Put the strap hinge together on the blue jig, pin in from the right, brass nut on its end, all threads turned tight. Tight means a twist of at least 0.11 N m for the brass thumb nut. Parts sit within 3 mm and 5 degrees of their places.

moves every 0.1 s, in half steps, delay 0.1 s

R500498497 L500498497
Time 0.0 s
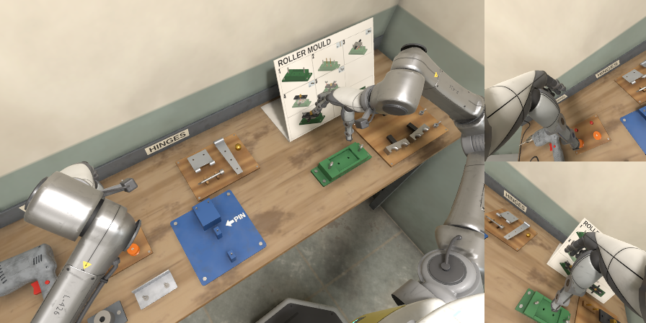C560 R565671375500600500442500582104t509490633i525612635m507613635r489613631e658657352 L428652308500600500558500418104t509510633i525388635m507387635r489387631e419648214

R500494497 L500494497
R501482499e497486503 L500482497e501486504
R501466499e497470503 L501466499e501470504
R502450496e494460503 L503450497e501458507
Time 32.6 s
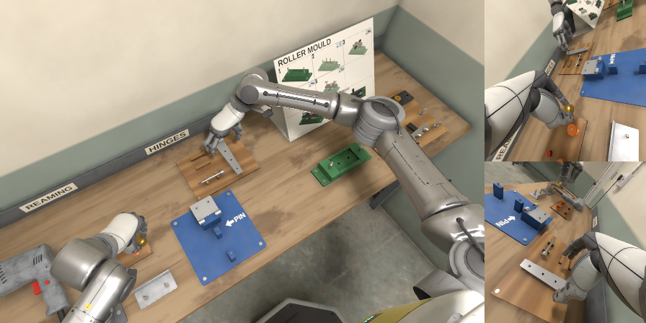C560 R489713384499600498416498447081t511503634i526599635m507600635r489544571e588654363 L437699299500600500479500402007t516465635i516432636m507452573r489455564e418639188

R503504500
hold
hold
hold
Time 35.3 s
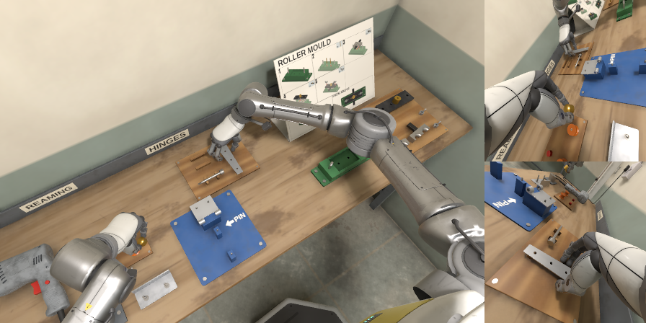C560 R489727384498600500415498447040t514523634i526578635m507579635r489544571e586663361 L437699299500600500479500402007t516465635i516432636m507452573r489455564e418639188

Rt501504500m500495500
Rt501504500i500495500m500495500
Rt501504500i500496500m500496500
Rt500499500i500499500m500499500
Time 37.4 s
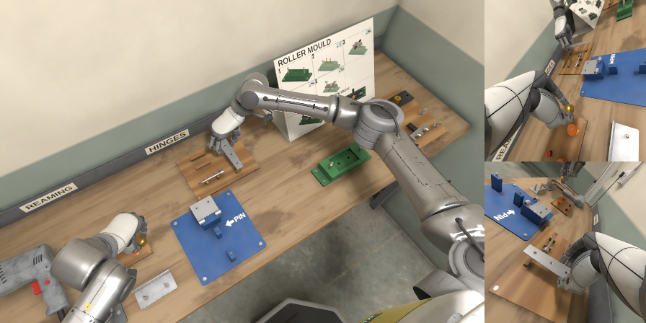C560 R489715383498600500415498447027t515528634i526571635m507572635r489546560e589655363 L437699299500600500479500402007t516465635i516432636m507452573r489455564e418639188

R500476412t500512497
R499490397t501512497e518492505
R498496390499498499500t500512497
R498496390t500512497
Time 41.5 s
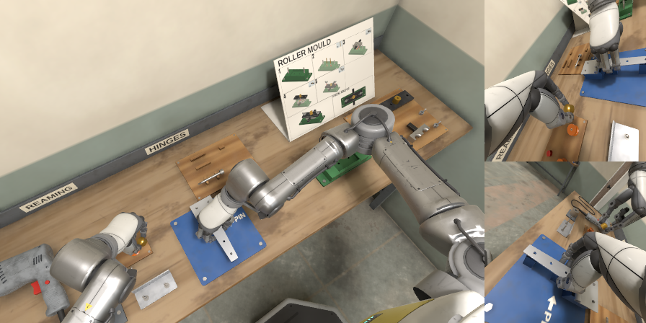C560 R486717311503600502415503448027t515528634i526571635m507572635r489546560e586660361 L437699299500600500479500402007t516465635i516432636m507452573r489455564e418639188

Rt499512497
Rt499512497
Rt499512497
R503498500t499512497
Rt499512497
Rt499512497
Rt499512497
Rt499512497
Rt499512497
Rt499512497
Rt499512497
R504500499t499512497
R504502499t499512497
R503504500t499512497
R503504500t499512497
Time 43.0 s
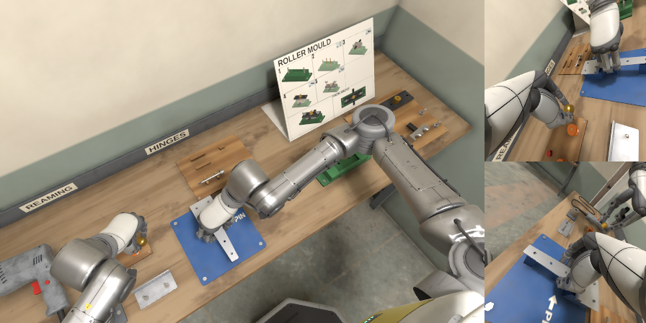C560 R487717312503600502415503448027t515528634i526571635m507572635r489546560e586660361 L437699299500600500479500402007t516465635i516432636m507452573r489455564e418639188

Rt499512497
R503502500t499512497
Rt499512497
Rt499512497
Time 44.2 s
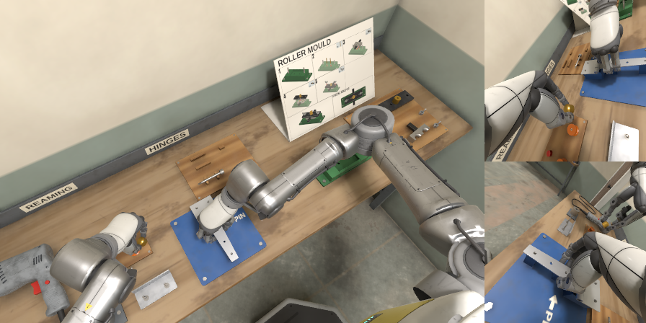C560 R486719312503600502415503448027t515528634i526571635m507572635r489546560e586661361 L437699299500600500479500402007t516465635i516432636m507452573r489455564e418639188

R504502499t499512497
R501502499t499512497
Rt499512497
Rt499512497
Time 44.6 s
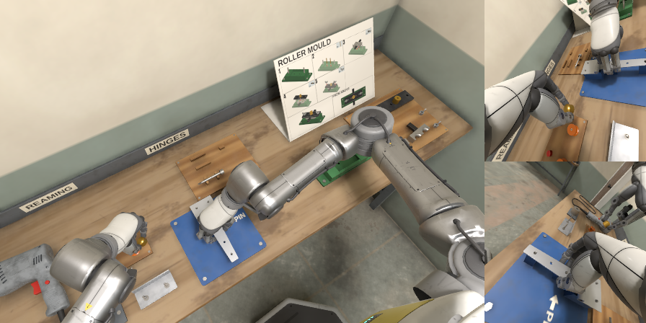C560 R486720312503600502415503448027t515528634i526571635m507572635r489546560e586662361 L437699299500600500479500402007t516465635i516432636m507452573r489455564e418639188

Rt499512497
Rt499512497
Rt499506499i500497500m500497499
Rt500501500i500499500m500499500
Rt500499500i500501500m500501500
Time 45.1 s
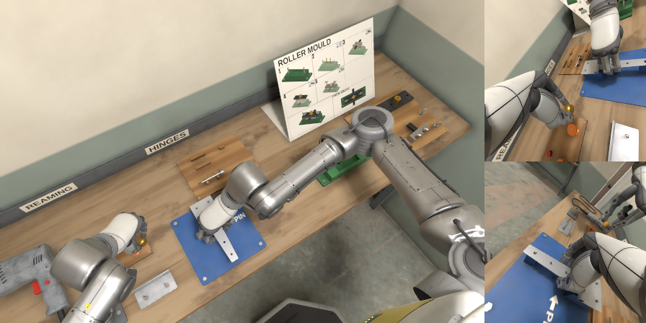C560 R486719312503600502415503448028t515528634i526571636m507572635r489546560e586662361 L437699299500600500479500402007t516465635i516432636m507452573r489455564e418639188

hold
Rt500500499i500502500m500501500
Rt500499500m500502500
Rt499496500i500505500m500505500r500500501
Ri500505500r500498505
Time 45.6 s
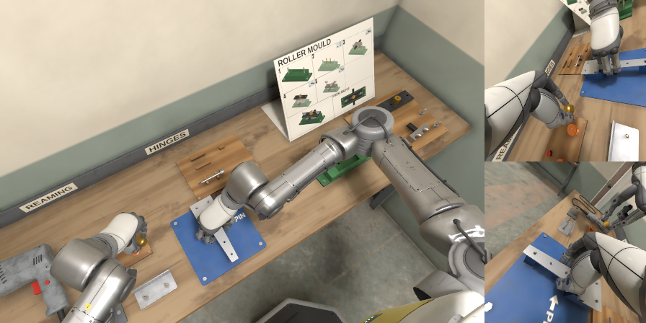C560 R486719312503600502415503448032t515526634i526573635m507574635r489546560e586662361 L437699299500600500479500402007t516465635i516432636m507452573r489455564e418639188

Rt500498500r500499506
Rr500499506
R504494499r500499506
R504486499
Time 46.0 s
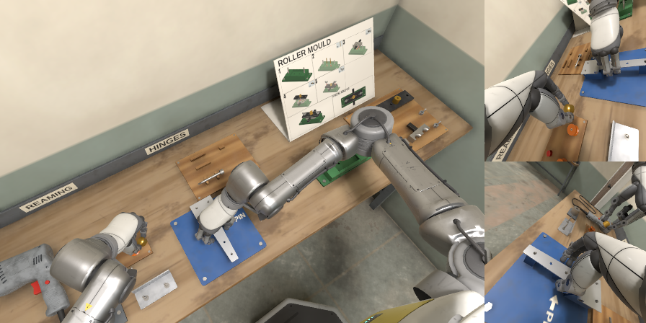C560 R486719312503600502415503448039t514523634i526578635m507578635r489545566e586662361 L437699299500600500479500402007t516465635i516432636m507452573r489455564e418639188

R503474500r500499503
R503458500
R503450500
R503450497
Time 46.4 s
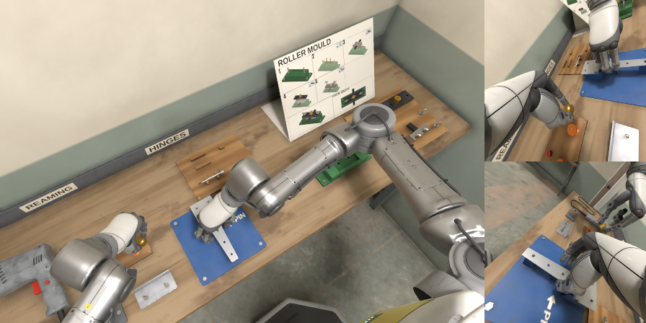C560 R486714312502600502415503448039t514523634i526578635m507578635r489543571e586658361 L437699299500600500479500402007t516465635i516432636m507452573r489455564e418639188

R503462497
R503480500
hold
hold
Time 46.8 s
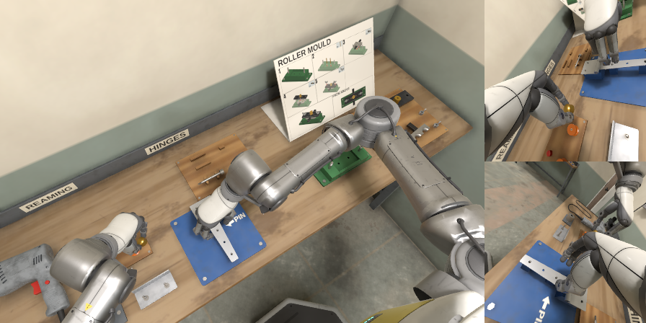C560 R487707311502600502415503448039t514523634i526578635m507578635r489543571e586654362 L437699299500600500479500402007t516465635i516432636m507452573r489455564e418639188

hold
Rt500499500i500502500
Rt499492502i498511502m499490494
Rt497481502i496522502m498473475
Rt496475500i494528499m499472459
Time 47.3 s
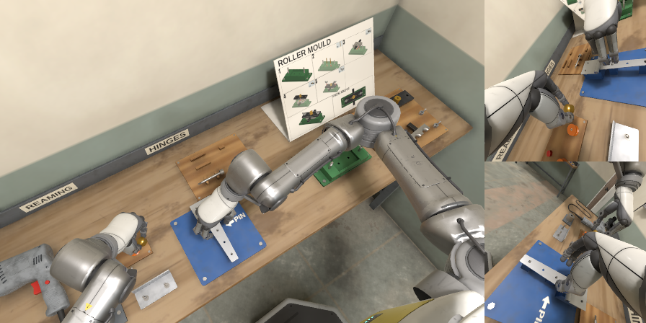C560 R487707312503600502415503448042t514521635i526582636m507576634r489543571e586654362 L437699299500600500479500402007t516465634i516432636m507452573r489455564e418639188

Rt496476497i494522497m502481456
Ri494512497m502493474
Rt499492498m500499487
Rm500500495
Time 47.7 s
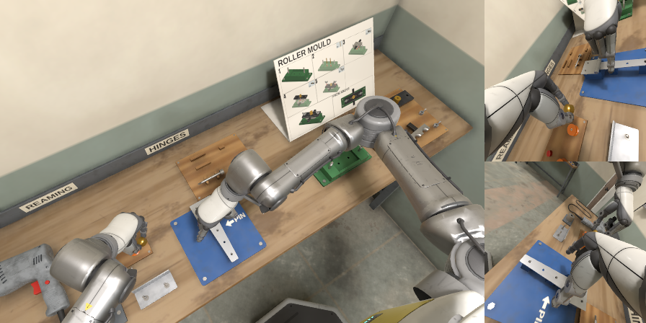C560 R487707312503600502415503448070t509493634i518611635m506547586r489543571e586654362 L437699299500600500479500402007t516465635i516432636m507452573r489455564e418639188

hold
R503498503500502500500t501506501i500497501
R503498509500506500500t502510501i500493501m500500499
R504500519499516501500t502512501i500491501
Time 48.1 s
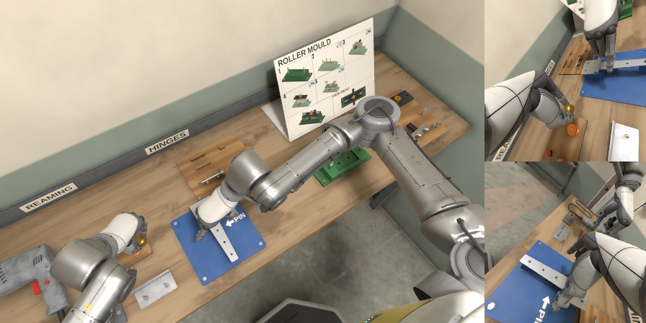C560 R487707312503600502415503448072t509491633i516611635m506547581r489543571e586654362 L437699299500600500479500402007t516465634i516432636m507452573r489455564e418639188

R503502530500526503500t502511500i500490500
R504504540501532501500t502510500i500490500
R503502544500536500500t502510500i500490500
R503502547500538500500t502510500i500490500
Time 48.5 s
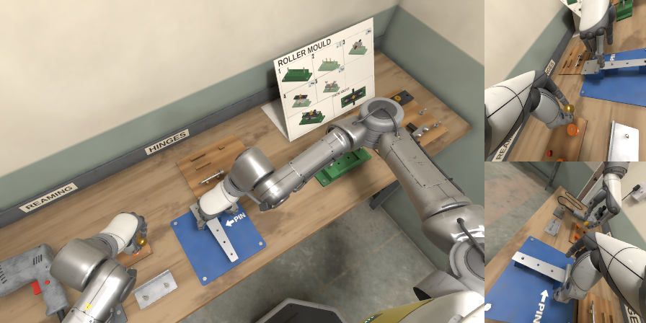C560 R487708318502600501407503463050t511506634i516598636m506547580r489543571e589656363 L437699299500600500479500402007t516465635i516432636m507452573r489455564e418639188

R503502547501538501500t502510500i500490500
R504504545501538501500t502510500i500489500
R503504544501538501500t502509500i500489500
R503504544501538501500t501507500i500489500e507512499
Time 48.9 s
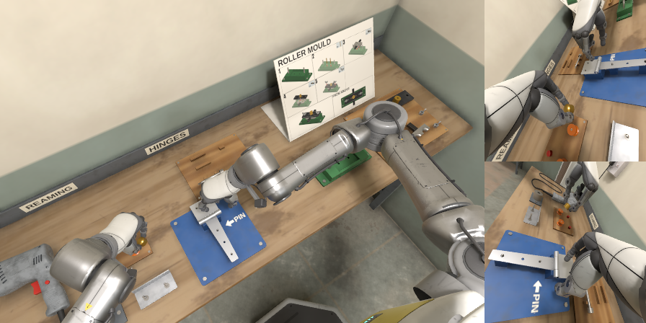C560 R486708328502600500401502490032t513518634i516585636m506547580r489543571e593659363 L437699299500600500479500402007t516465635i516432636m507452573r489455564e418639188

R504504545501538501500t501507500i500494500
R504504545501538501500t500501500i500494500
R504502545501538501500t500502500
R501502545501538501500i500497499
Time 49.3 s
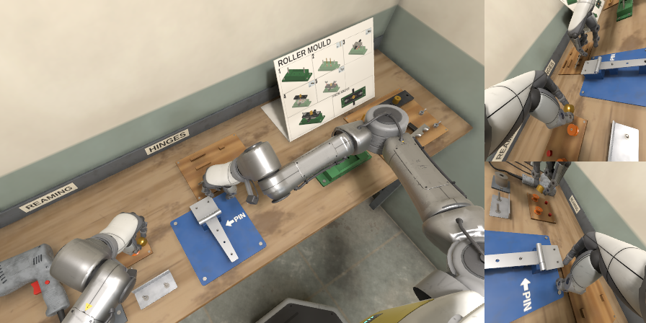C560 R487710338502600500402502518019t515526634i517576636m506547580r489543571e595662363 L437699299500600500479500402007t516465634i516432636m507452573r489455564e418639188

R501504545501538501500t500507499i500493498m500500499r500500499
R503504544500538500500t500502500i499500500m500501500r500500501
R504504545500538500500t500502500i500498500r500500501
R504502545501538501500t500506499i501494499m500500498r500500498
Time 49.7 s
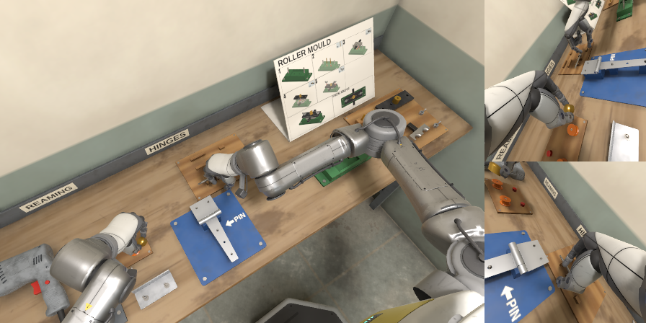C560 R486711347501600499411501545012t515530634i517570635m507547579r489543571e595665362 L437699299500600500479500402007t516465635i516432636m507452573r489455564e418639188

R504502545503538500500t500499500i500501500m500500501r501500500
R504502545501538501500r500500501e482504495
R503504544501538501500e482502495
R501506542501536501500
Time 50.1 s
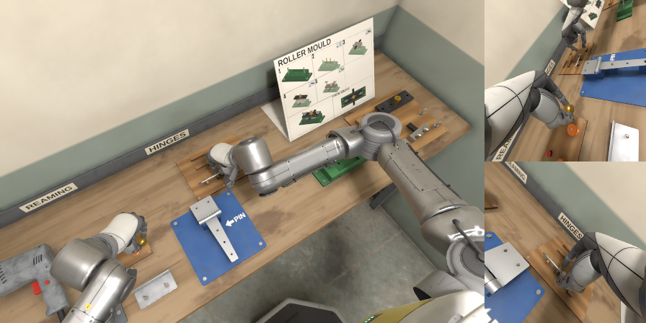C560 R486712357500600499427501568013t515530634i517571635m507547580r490543571e593667361 L437699299500600500479500402007t516465635i516432636m507452573r489455564e418639188

R503510535500532500500
R503514527500522500500
R504516516503512500500
R503514506503506500500
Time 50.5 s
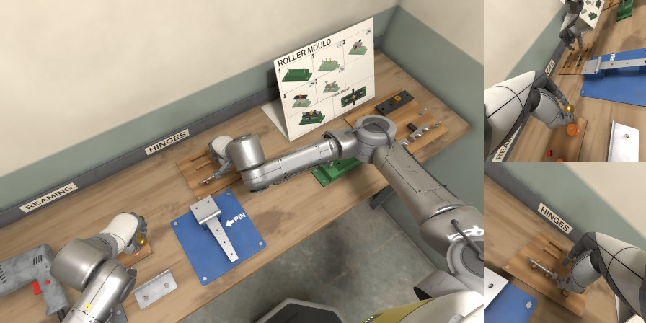C560 R486714365500600499444501583015t515529634i517572635m507547581r489543572e590669360 L437699299500600500479500402007t516465635i516432636m507452573r489455564e418639188

R503508500
hold
hold
hold
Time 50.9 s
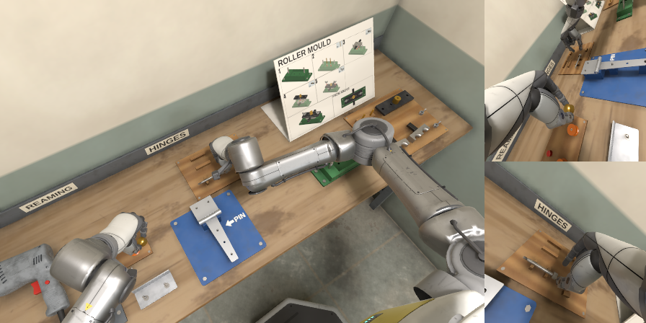C560 R486716366500600500446500584015t515529634i517572635m507547581r489543572e589670359 L437699299500600500479500402007t516465634i516432636m507452573r489455564e418639188

R503510500
R504524499
R503534497
R501534499
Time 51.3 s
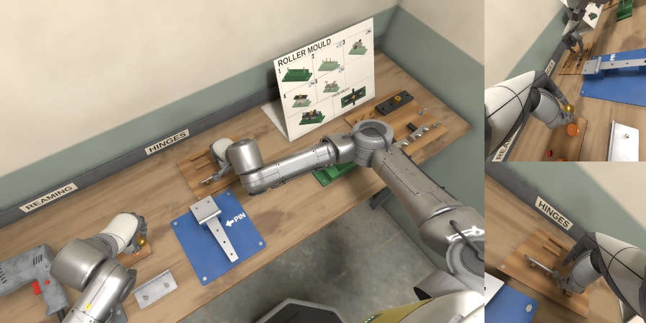C560 R487720366500600500446500584015t515529634i517572635m507547581r489543572e589672359 L437699299500600500479500402007t516465635i516432636m507452573r489455564e418639188

R503530500
R504522499
R504514499
R503506500
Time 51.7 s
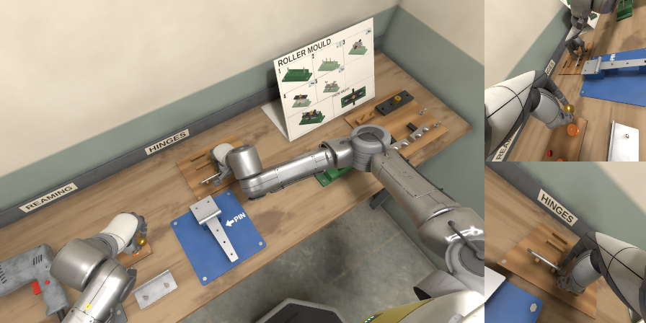C560 R486726366500600500446500584015t515529634i517572635m507547581r489543572e590676357 L437699299500600500479500402007t516465635i516432636m507452573r489455564e418639188

hold
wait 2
Rt501503500i500498500 Lt500494499i501507498
Rt501505500i500496500 Lt500494498i501508497
Lt500493498m500500499r500500499
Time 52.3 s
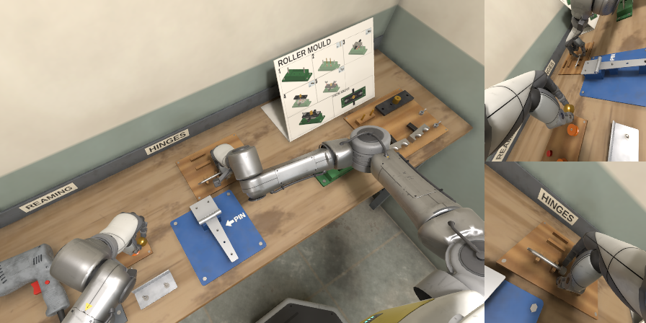C560 R486726366500600500446500584014t515529634i517572635m507547581r489543572e590676357 L437699299500600500479500402007t516465635i516432636m507452573r489455564e418639188

Rt501504500i500496500 Lt500493498i501507498
Ri500496500 Lt501492498m500500498r500499499
Rt500503500i500496500
Rt500503500i500496500
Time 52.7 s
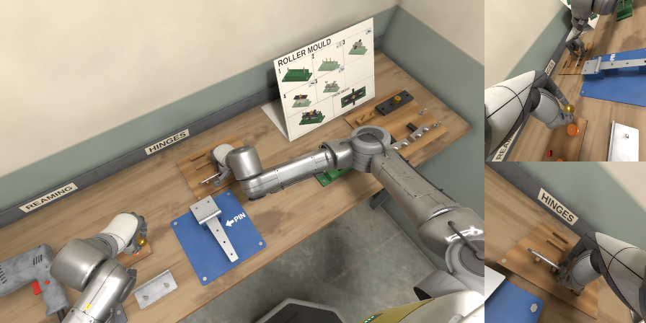C560 R486726366500600500446500584007t516534634i517567635m507547581r489543572e590676357 L437699299500600500479500402007t516466634i517433635m507452572r489455563e418639188

Rt500502499i500498499r500500499
Rt500507498i501493498m500500498r500500497
Rt501512496i502488495m500500496
R503496500t501513496i502487496r500500497 L504498499499498499500
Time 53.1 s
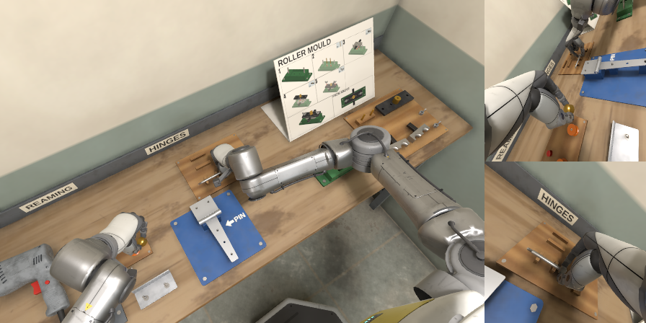C560 R486726366500600500446500584005t516535634i517566635m507547580r489543571e590676357 L437699299500600500479500402007t516466634i517433635m507452571r489454563e418639188

R501492499t501513496m500500497r500500497 L506500500496496496500
R504482499t501513496m500500497r500500497 L507502504492490488500
R507470496t501513496m500500497r500500497e501482507 L510506507488482481500
R519460488500500503500t501513496m500500497r500501497e514478512 L511508509485478478500
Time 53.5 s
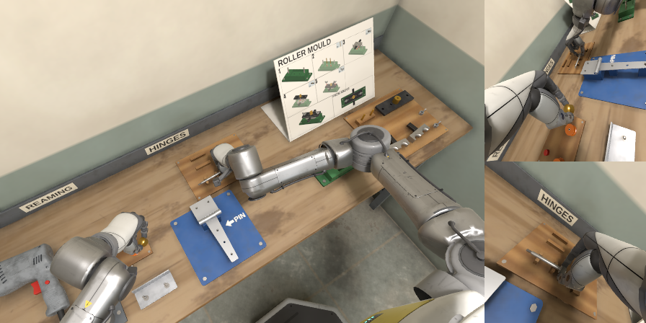C560 R487725366500600500446500584004t516536634i517565635m507548576r489543567e590676357 L438700299504600497482498402007t516466634i517433635m507452571r489454563e418639189

R536454474501500504500t501513496m500500497r500501497 L514508509484476477500
R555460457504500507500t501513496m500500497r500501497 L514506509482474475500
R571474442507502513500t501513496m500500497r500501497 L514508509482474475500
R577488430509502516500t501513496m500500497 L512510508482476475500
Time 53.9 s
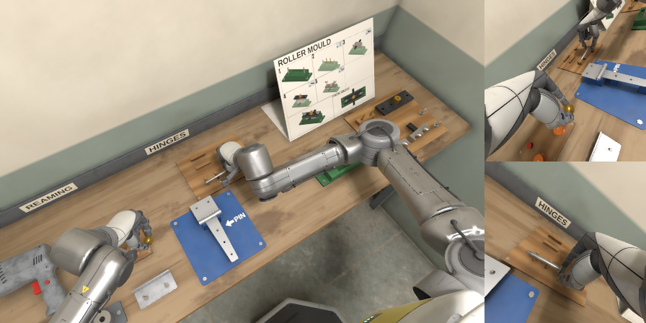C560 R493717361496600502446497584004t516536634i517565635m507548572r489544563e596673360 L441702301523597488498488401007t516466634i517433635m507452571r489454563e418641194

R575498428511500517500t501513496m500500497r500501498e565534491 L512510508482476475500e499506528
R559508431508500514500t501513496m500501497r500502499e547532489 L512510508482476475500
R537514443504500510500t501513496 L512510508482476475500
R518516458t500513496 L511512506482474475500
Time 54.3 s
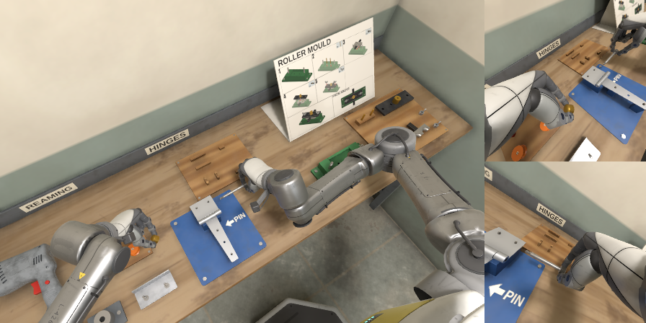C560 R507715347484598509448484584004t516536634i517565635m507548568r489546560e609680358 L444704302543588482512474404007t516466634i517433635m507452571r489454563e417642199

R502512473t500513496 L511512506481474477500
R496506484t500513496 L511512506482476475500
Rt500513496 L512512508482476475500
Rt500513496 L513512505482476475500
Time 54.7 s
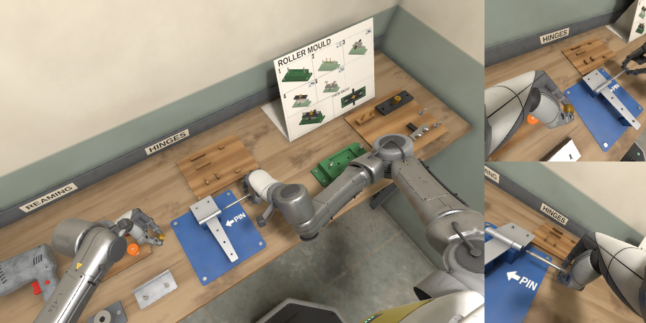C560 R508718341483598509449483584005t516536634i517565635m507549567r489547560e609684356 L447707304562576481523459412007t516465634i517433635m507452571r489454563e417645203

Rt500513496 L515512505482476475500
Rt500513496 L514512506482474475500
Rt500513496 L513512505482474475500
R501498499t500513496 L514512503482476475500
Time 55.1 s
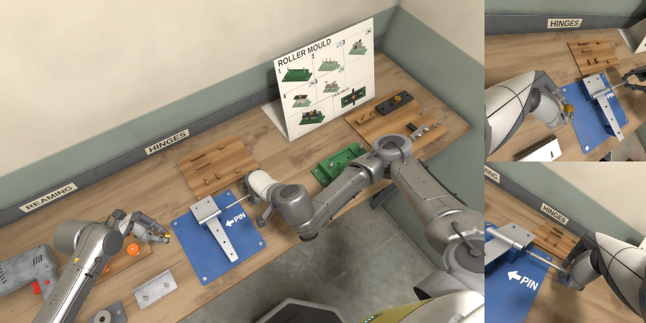C560 R508718341483598509448483584005t516536634i517565635m507549567r489547560e609684356 L450709306578560485529443423007t516465634i517433635m507452571r489454563e418648205

Rt500513496 L514512503482476475500
Rt500513496 L515512505482474475500
Rt500513496 L514512503482474475500
Rt500513496 L514512503482476475500e503514509
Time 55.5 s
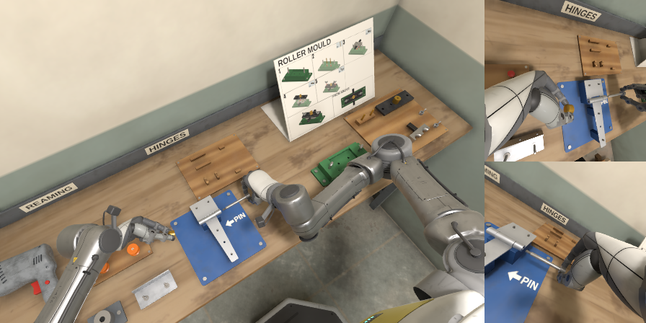C560 R508718341483598509448483584005t516536634i517565635m507549567r489547560e608684356 L453711307590543494530428437007t516465634i517433635m507452571r489454563e418652206

Rt500513496 L514512503482476475500e503514509
Rt500513496 L517512503484476477500e503516506
Rt500513496 L517514503484476477500e503518503
Rt500513496 L521516505485478478500e503518506
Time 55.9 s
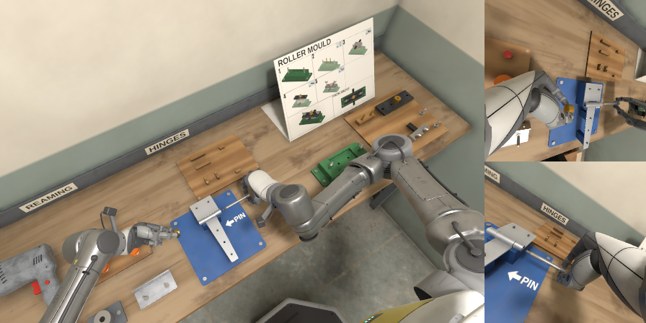C560 R508718341483598509448483584005t516536634i517565635m507549567r489547560e608684356 L456714309597525506525416452007t516465634i517433635m507452571r489454563e418654206

Rt500513496 L525518509488484484500
Rt500513496 L528518512492490491500
Rt500513496 L528516515497496497500
Rt500513496i502487495 L524510511
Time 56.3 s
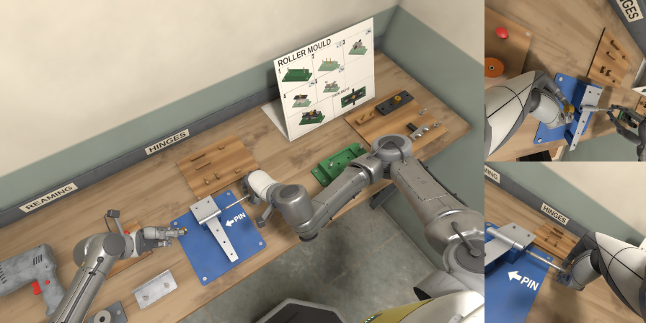C560 R508718341483598509448483584005t516536634i517565635m507549567r489547560e608684356 L460717311598514517520409463007t516465634i517433635m507452571r489454563e419658208

Rt500513496 L514504506
Rt500513496
Rt500513496i502488496
Rt500513496
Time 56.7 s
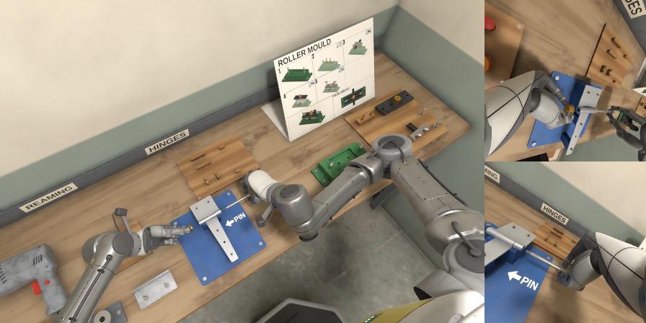C560 R508718341483598509448483584005t516536634i517564635m507549567r489547560e608684356 L463719313598514517520409463007t516465634i517433635m507452571r489454563e419659209

Rt500513496
Rt500513496
Rt500513496
Rt500513496
R500498497t500513496
R499496496501502501500t500513496
R496496496t500513496
R497498497501502499500t500513496
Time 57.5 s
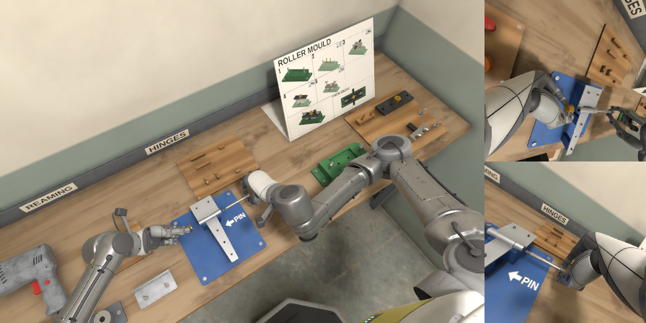C560 R508718341482598509449483584005t516536634i517564635m507549567r489547560e608684356 L463719313598514517520409463007t516465634i517433635m507452571r489454563e419659209

R500498497t500513496
Rt500513496
R501498499t500513496
Rt500513496
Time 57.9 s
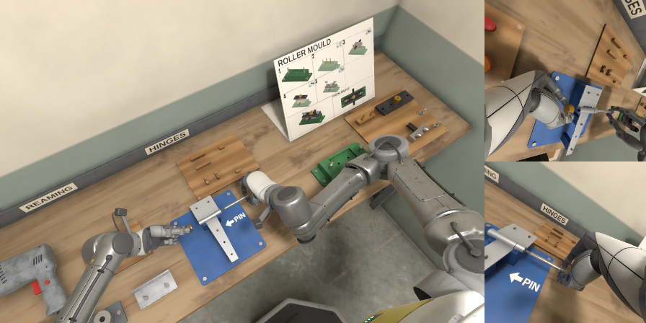C560 R507718340483598510450483585005t516536634i517564635m507549567r489547560e606685356 L463719313598514517520409463007t516465634i517433635m507452571r489454563e419659209

Rt500513496
Rt500513496
Rt500513496
R501498499t500513496
R499498496t500513496
R496498496t500513496
R496498496t500513496
R499498496t500513496
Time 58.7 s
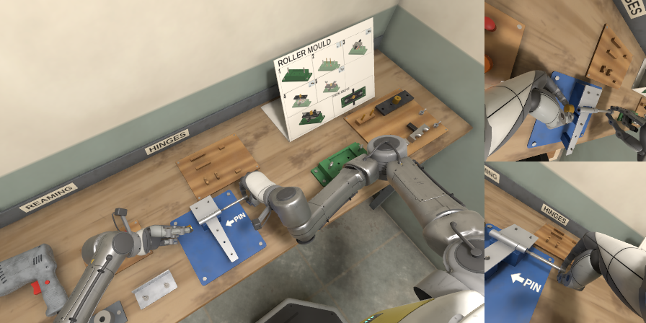C560 R506718340483598510450483585005t516536634i517564635m507549567r489547560e605685355 L463719313598514517520409463007t516465634i517433635m507452571r489454563e419659209

R500498497t500513496
Rt500513496
Rt500513496
Rt500513496
Rt500513496
Rt500513496
R500498497t500513496
R497498494t500513496
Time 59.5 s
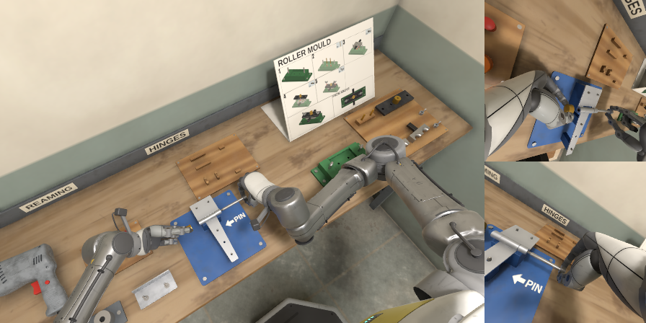C560 R506718339483598510450483585005t516536634i517564635m507549567r489547560e604685355 L463719313598514517520409463007t516465634i517433635m507452571r489454563e419659209

R495498494t500513496
R493496493t500513496
R493496493t500513496
R495498494t500513496
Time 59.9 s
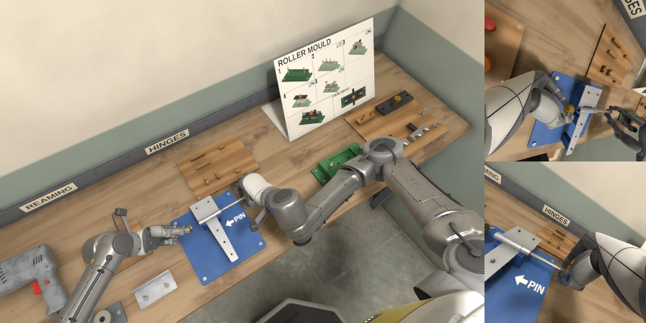C560 R504718338483598510450483585005t516536634i517564635m507549567r489547560e602685355 L463719313598514517520409463007t516465634i517433635m507452571r489454563e419659209

R497498497t500513496
R500498497t500513496
Rt499513496
Rt499513496
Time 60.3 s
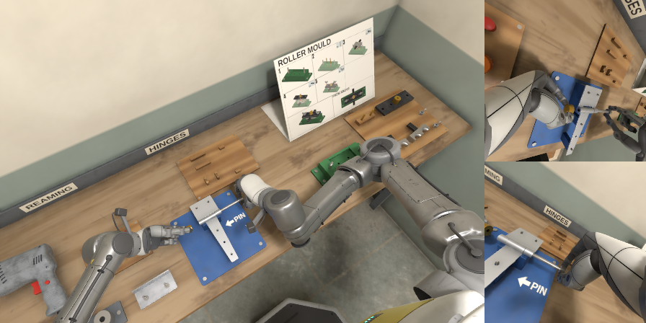C560 R503718338483598510450483585005t516536634i517564635m507549567r489547560e601686355 L463719313598514517520409463007t516465634i517433635m507452571r489454563e419659209

Rt499513496
R500498497501500501500t499513496
R493498493504500504500t499513496e490500498
R485500487508500506500t499513496e480504496
R481500482512500508500t499513496e473510492
R478500479514500509500t499513496e471512489
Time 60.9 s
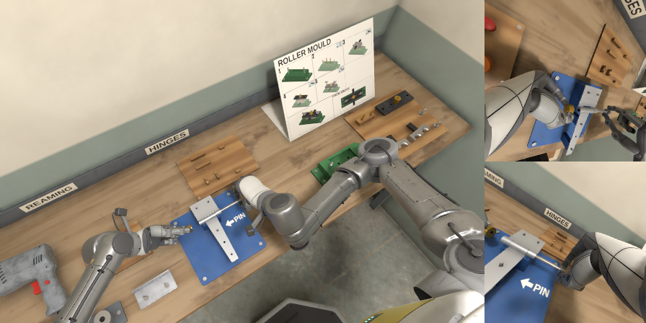C560 R501718336481597513450479584005t516536634i517564635m507549567r489547560e599686354 L463719313598514517520409463007t516465634i517433635m507452571r489454563e419659209

R477498478514500509500t499513496
R478500479514500509500t499513496
R477500481514500509500t499513496
R477500481512500510500t499513496
